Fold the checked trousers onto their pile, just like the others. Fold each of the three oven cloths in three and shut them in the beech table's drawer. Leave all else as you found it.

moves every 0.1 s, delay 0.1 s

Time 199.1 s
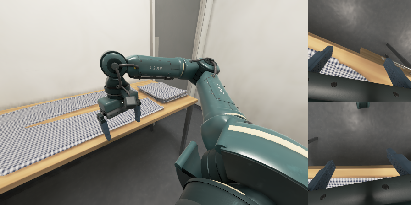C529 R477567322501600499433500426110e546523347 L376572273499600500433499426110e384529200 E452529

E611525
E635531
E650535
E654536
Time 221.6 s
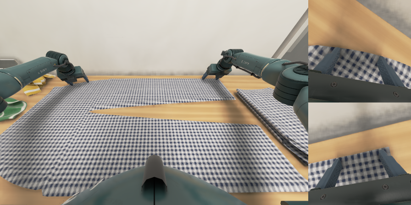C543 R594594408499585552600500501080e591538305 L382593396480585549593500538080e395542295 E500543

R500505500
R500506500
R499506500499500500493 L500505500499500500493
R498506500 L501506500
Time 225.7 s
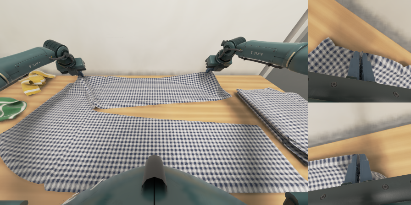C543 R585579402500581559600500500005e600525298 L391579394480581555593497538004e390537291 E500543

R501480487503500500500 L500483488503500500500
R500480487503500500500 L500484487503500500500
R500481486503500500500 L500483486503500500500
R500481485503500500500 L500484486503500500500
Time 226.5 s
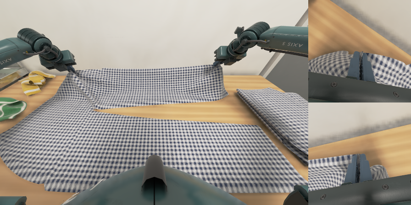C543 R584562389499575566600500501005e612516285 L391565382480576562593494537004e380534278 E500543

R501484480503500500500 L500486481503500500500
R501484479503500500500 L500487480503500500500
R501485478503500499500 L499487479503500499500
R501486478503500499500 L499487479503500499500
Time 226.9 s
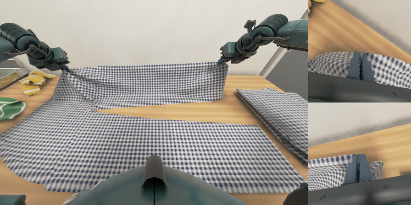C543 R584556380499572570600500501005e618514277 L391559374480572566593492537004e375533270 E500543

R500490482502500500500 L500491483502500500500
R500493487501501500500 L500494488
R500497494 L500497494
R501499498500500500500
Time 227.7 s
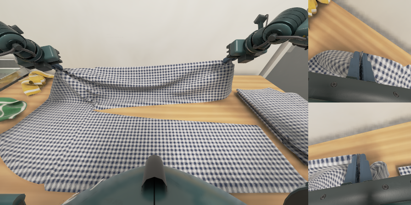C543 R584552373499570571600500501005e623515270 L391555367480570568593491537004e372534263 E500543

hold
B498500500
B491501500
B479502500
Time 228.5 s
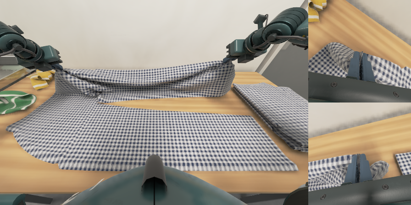C544 R584552373499570571600500501005e623514272 L391556367480570568593491537004e372534266 E500543

B437506501
B437506501
B441505501
B447504501
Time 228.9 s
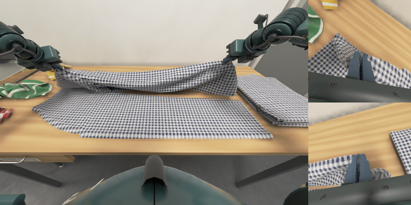C543 R584552373499570572600500501005e623515273 L391555367480570568593491537004e372534267 E500543

B458503501
B470503501
B482502500
hold
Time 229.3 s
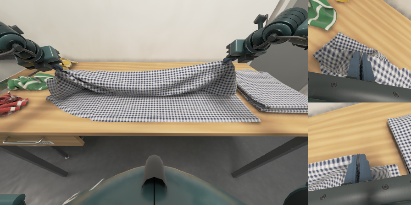C543 R584552373499570572600500501005e623515271 L391555367480570568593491536004e372534264 E500543

hold
hold
hold
hold
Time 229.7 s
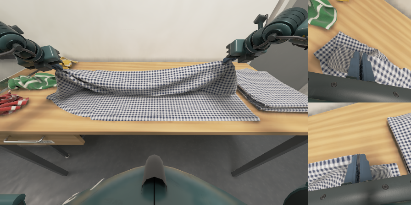C543 R584552373499570571600500501005e623514270 L391555367480570568593491537004e372534263 E500543

hold
R500500500 L500500500
hold
hold
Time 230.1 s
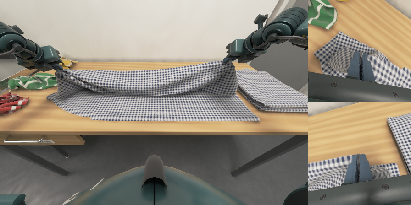C543 R584552373499570571600500501005e623515270 L391555367480570568593491537004e372534263 E500543

hold
hold
hold
hold
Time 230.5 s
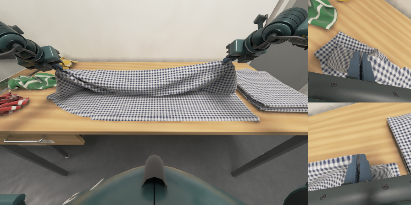C543 R584552373499570571600500501005e623514270 L391555367480570568593491537004e372534263 E500543

hold
hold
hold
hold
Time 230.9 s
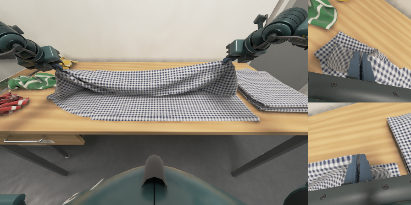C543 R584552373499570571600500501005e623514270 L391555367480570568593491537004e372534263 E500543

hold
hold
hold
hold
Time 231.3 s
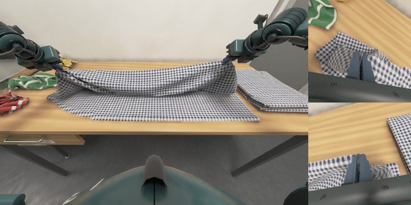C543 R584552373499570571600500501005e623514270 L391555367480570568593491537004e372534263 E500543

hold
hold
hold
hold
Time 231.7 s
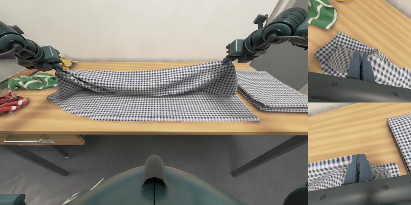C543 R584552373499570571600500501005e623514270 L391555367480570568593491537004e372534263 E500543

hold
hold
hold
hold
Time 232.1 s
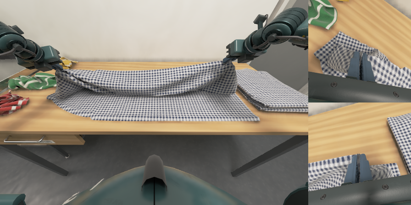C543 R584552373499570571600500501005e623514270 L391555367480570568593491537004e372534263 E500543

hold
hold
hold
hold
hold
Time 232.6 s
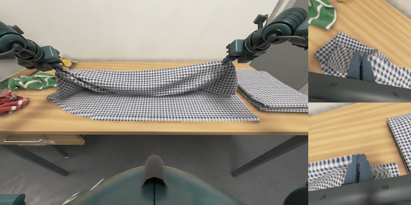C543 R584552373499570571600500501005e623515270 L391555367480570568593491537004e372534263 E500543

hold
hold
hold
hold
hold
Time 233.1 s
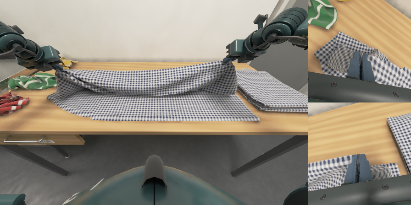C543 R584552373499570571600500501005e623515270 L391555367480570568593491537004e372534263 E500543

hold
hold
hold
hold
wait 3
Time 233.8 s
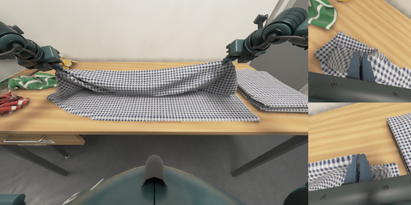C543 R584552373499570571600500501005e623514270 L391555367480570568593491537004e372534263 E500543

hold
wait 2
R501498503502500500500 L501498502502501501500
R503496507505500500500 L501496503505502502500
R504494510508500500500 L502494505507503503500
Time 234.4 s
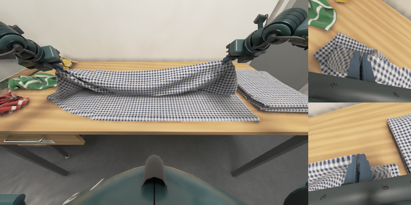C543 R585551374499569573600500501005e623515270 L392555368480569570593491535004e372534263 E500543

R505493512510500500500 L503492507509503504500
R505492514511500500500 L503492508510504504500
R506493514511501500500 L503492507511504504500
R506492513511501500500 L503492507511504504500
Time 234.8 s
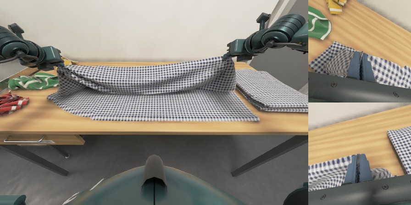C543 R586549380499558582600500501005e623517269 L393552371480558579595492529004e371535262 E500543

R506492513511500500500 L503491507510504504500
R506492514511500500500 L503491507510504504500
R505492513511500500500 L503491507510503505500
R505492513511501500500 L503492507510503505500
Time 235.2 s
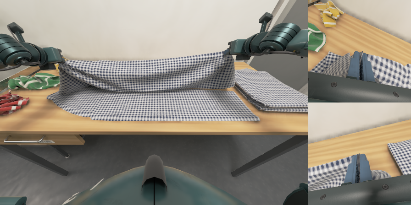C543 R589545386499544590600500501005e624519270 L394548374482544588597495523004e370536260 E500543

R506492513511501500500 L503492507510504504500
R505492513511500500500 L503491506511504504500
R505492512510500500500 L503491506510504504500
R505494510508501500500 L503493505508503503500
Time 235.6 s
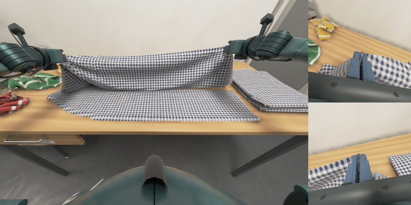C543 R591542391499529596600500501005e624523271 L396545376484529594598498517004e370538259 E500543

R504495507506501500500 L502495504506502502500
hold
hold
L500499499500500501500
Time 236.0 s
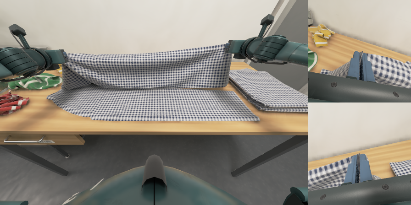C543 R592541394500522597600501500005e624525273 L396543378486522596599499515004e370539258 E500543

hold
hold
L499500500
hold
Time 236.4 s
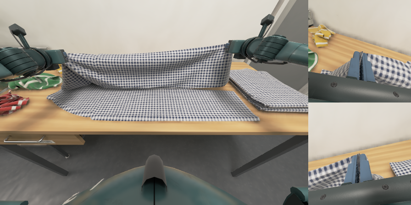C543 R592541394500523597600501500005e624525273 L396543378486522596599500515004e370539258 E500543

hold
hold
hold
hold
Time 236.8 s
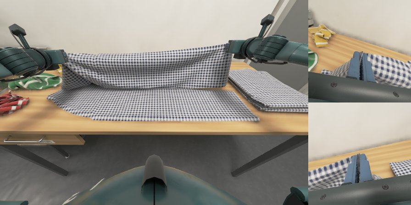C543 R592541394500523597600501500005e624525273 L396543378486522596599500515004e370539258 E500543

hold
hold
hold
hold
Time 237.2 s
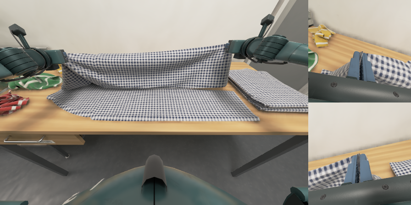C543 R592541394500523597600501500005e624525273 L396543378485522596599500515004e370539258 E500543

hold
hold
hold
hold
hold
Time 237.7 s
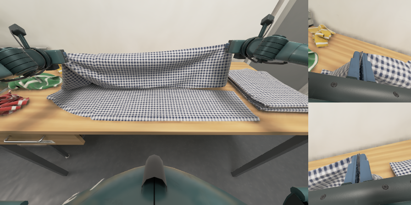C543 R592541394500523597600501500005e624525273 L396543378485522596599500515004e370539258 E500543

hold
hold
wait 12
Le500504501
Re499496500 Le500510501
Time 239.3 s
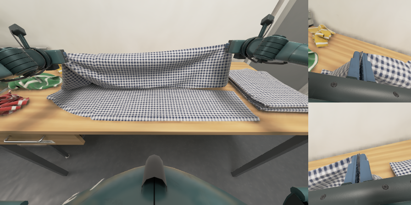C543 R592541394500523597600501500005e624525273 L396543378486522596599500515004e370539258 E500543

Re499494500 Le501513502
L500500500e501512501
Le501512501
Le502515502
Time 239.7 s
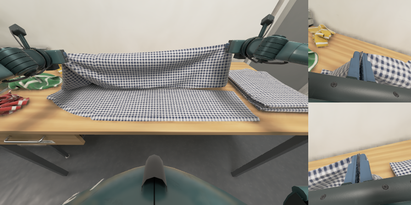C543 R592541394500523597600501500005e624524273 L396543378485522596599500515004e370543259 E500543

Le502515502
Le502517501
Le503516503
Le504518503
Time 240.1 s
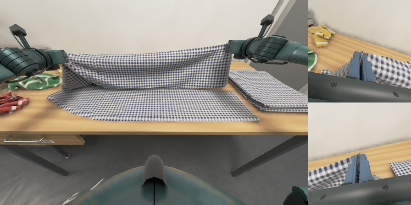C543 R592541394500523597600501500005e624524273 L396543378486522596599500515004e371550260 E500543

Le505519504
Le507522505
Le509524507
Le511526507
